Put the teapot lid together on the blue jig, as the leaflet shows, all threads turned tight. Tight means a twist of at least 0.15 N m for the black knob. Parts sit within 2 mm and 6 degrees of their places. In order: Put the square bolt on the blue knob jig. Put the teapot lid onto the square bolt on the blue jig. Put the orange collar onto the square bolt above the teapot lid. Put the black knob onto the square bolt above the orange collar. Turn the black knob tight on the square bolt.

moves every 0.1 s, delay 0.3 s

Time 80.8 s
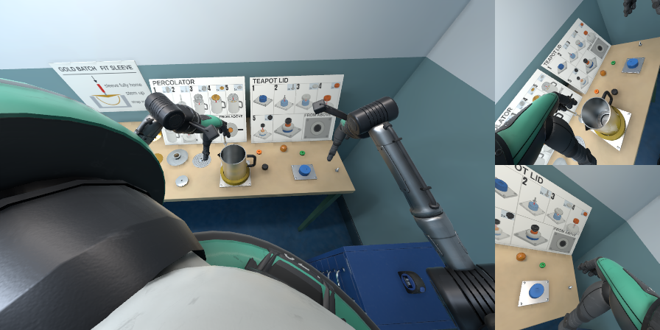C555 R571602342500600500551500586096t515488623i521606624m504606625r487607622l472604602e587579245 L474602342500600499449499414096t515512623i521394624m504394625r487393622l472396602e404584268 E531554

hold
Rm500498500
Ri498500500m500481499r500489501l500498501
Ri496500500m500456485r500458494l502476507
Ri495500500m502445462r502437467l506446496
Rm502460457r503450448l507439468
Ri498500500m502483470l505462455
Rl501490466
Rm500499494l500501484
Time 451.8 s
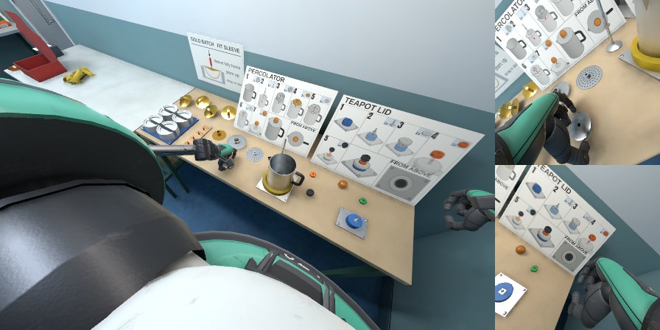C555 R628608286500600500550500586007t517531606i518563608m507543574r490540566l479539559e604571181 L476656361500600500449500414040t515491616i515416617m507456574r490460566l479461559e402563303 E531554

L500503501t501496496i501502497
Lt500499502i500502502m499500499r500500499
L500500500t499497503i500505502m500500497r500500497l500500498
Li500506501l501500497
Lt500495500i501506499m500500497r500500497
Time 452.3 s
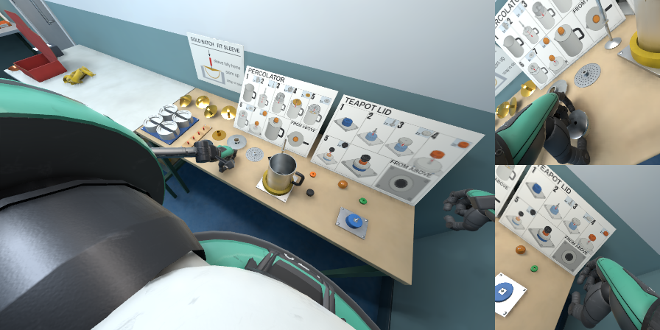C555 R628608286500600500550500586007t517531606i518563608m507543574r490540566l479539559e604571181 L476658361500600500449500414033t516486608i516419610m507456574r490460566l479461559e402565302 E531554

Lm500500497r500500497l501499497
L499501500i500506498m500500497r500500497
L499497500i500505498m500500497r500500497l500500498
L499492500m500500497r500500497l500500498
L501483499500501500500
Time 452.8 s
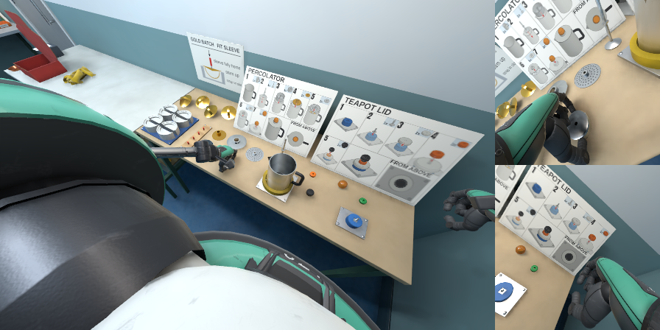C555 R628608286500600500550499586007t517531606i518563608m507543574r490540566l479539559e604571181 L476658361500600500449500414033t515486611i516420612m506456570r490460562l479461555e402565302 E531554

L502473498500503500500m500500497r500499497l500499498
L506460497500504500500
L511452494500504500500
L518451489500504500500m500499498r500499499l500499499
L525454485500504500500
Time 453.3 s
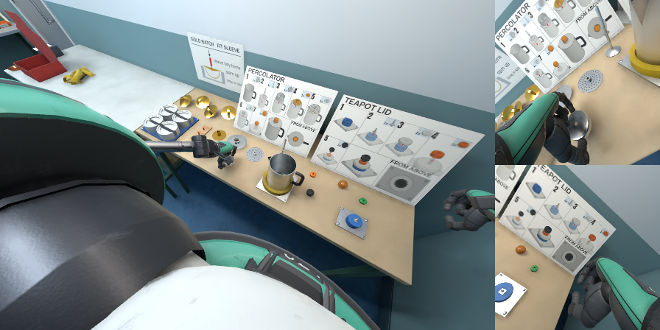C555 R628608286500600500550500586007t517531606i518563608m507543574r490540566l479539559e604571181 L477649360500600500447500415033t515486611i515421611m506456565r490460558l479460552e400559303 E531554

L531458483500504500500
L535464480499504500500t500495499r499499499
L539470477499504500500
L542474476499503500500e520527509
L544479475500503500500e527532510
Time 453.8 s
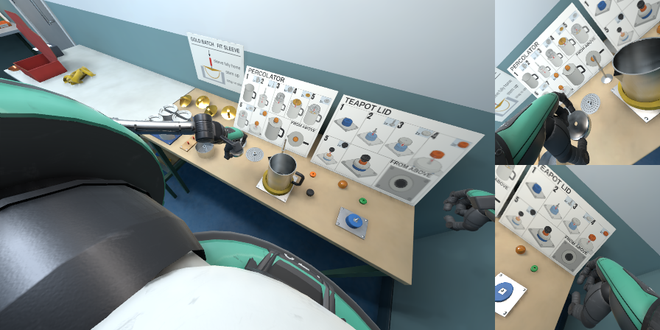C555 R628608286500600500550499586007t517531606i518563608m507543574r490540566l479539559e604571181 L491623352500600500440500420034t515486611i515421611m506455563r490458556l478459551e399551307 E531554

L545482475500504500500
L546485474500504500500
L547488474500504500500
L547492474500504500500
L547494473500504500500
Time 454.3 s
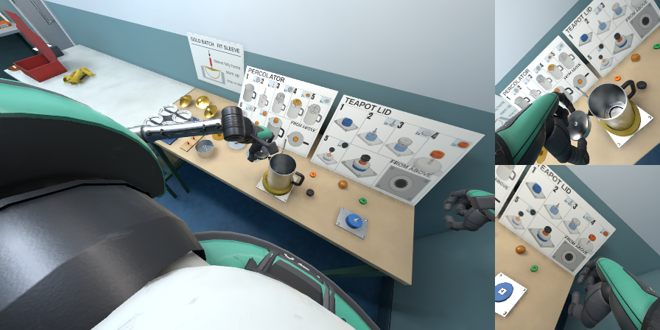C555 R628608286500600500550499586007t517531606i518563608m507543574r490540566l479539559e604571181 L513612340500600500436500423034t515486611i515420611m506455563r490458556l478459551e410564311 E531554

L547496473500504500500
L548498473500503500500
L548500473500503500500e550511500
L547503473500504499500
L547505473500504499500
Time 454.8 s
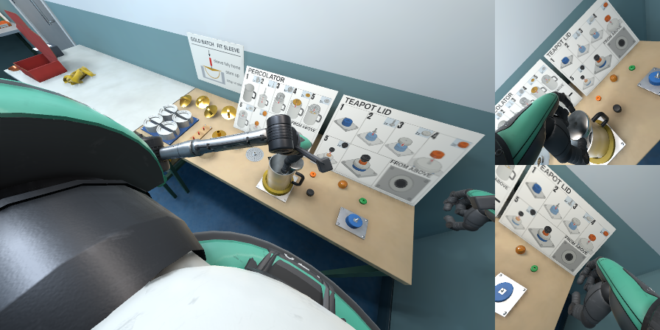C555 R628608286500600500550500586007t517531606i518563608m507543574r490540566l479539559e604571181 L542609324499600500430500429034t515486611i515420611m506455563r490458556l478459551e442581314 E531554

L547508473500504500500
L546510474500504500500
L545514474500503499500
L544518475500503499500e538499485
L543523476500504499500e535498484
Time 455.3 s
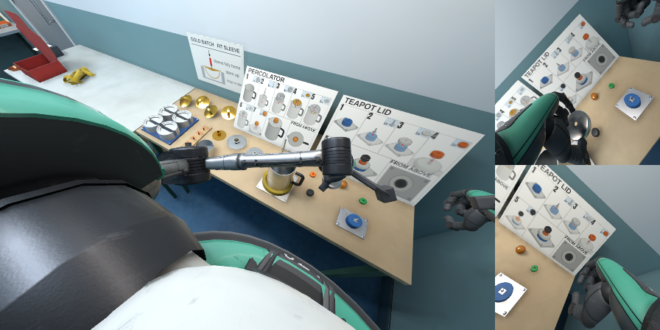C555 R628608286500600500550500586007t517531606i518563608m507543574r490540566l479539559e604571181 L565612311499600500425499434034t515486611i515420611m506455563r490458556l478459551e463584311 E531554

L540529479500504499500e531499481
L535535481499503499500e527496485
L527543484499503499500e521490495
L518547490500503498500e517488500
L509540496500503498500e510490502
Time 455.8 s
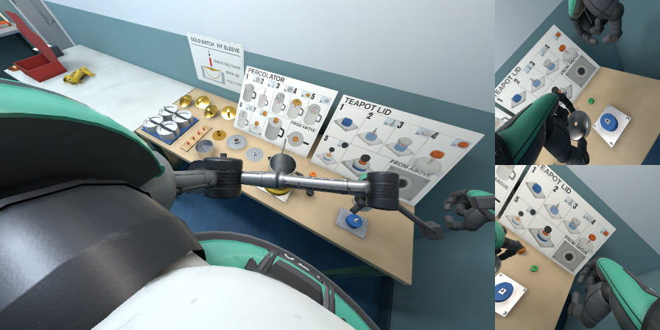C555 R628608286500600500550500586007t517531606i518563608m507543574r490540566l479539559e604571181 L588624298499600500421499439034t515486611i515420611m506455563r490458556l478459551e484584302 E531554

L502530500499503499500e505494503
L499520501499503499500e502496504
L499511501e501497503
Le501498502
L500501500
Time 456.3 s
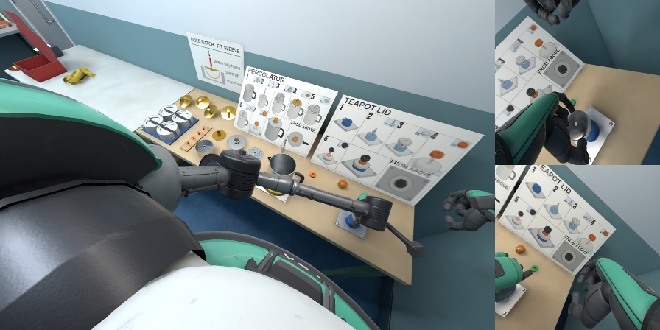C555 R628608286500600500550500586007t517531606i518563608m507543574r490540566l479539559e604571181 L595644294499600500417500444034t515486611i515420611m506455563r490458556l478459551e493579301 E531554

hold
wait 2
L499501500
L498503501
L498505501
L499505501
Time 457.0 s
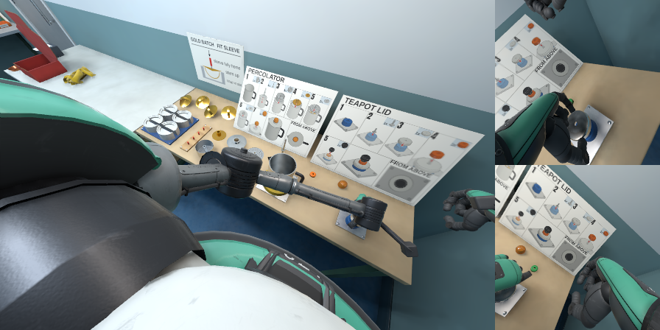C555 R628608286500600500550500586007t517531606i518563608m507543574r490540566l479539559e604571181 L595646294500600500417500445034t515486611i515420611m506455563r490458556l478459551e493578301 E531554

L500505500
L500504500
L500504500
L500504500
L500505500
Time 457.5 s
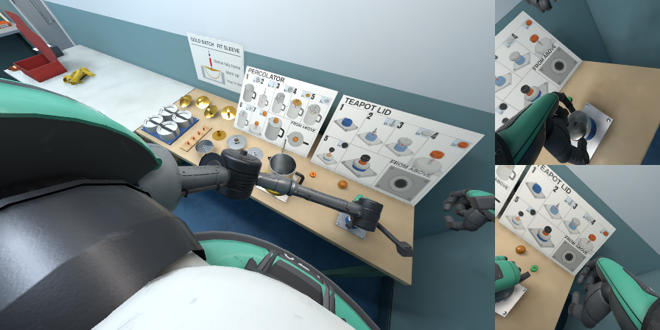C555 R628608286500600500550500586007t517531606i518563608m507543574r490540566l479539559e604571181 L595649295500600500417500445034t515486611i515420611m506455563r490458556l478459551e493578301 E531554

L500505500
L500504500
L500504499
L500504499
L499505500
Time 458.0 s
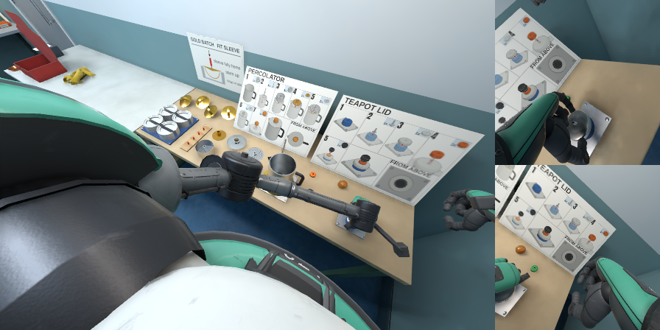C555 R628608286500600500550500586007t517531606i518563608m507543574r490540566l479539559e604571181 L595651295500600500417500444034t515486611i515420611m506455563r490458556l478459551e494579300 E531554

L499504500
L500502500
hold
hold
Lt500497500i500503500
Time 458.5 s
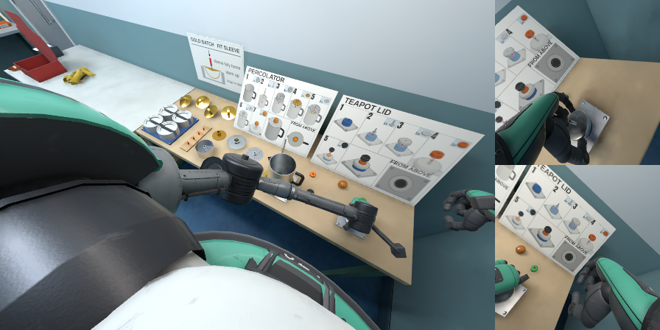C555 R628608286500600500550499586007t517531606i518563608m507543574r490540566l479539559e604571181 L595653295500600500417500445034t515486610i515420610m506455563r490458556l478459551e494580298 E531554

Lt500499500i500501500
Lt500501502i500499502
Lt500501503i500498503
Lt499502504i500498504
L500500500t499502504i500498504
Lt500501503i500498504m500500501r500500501l500500501
Lt501502502m500501505r500500503l500500503
Li500499501m500500506r500501503l500501503
Lm500500506r500502507l501502505
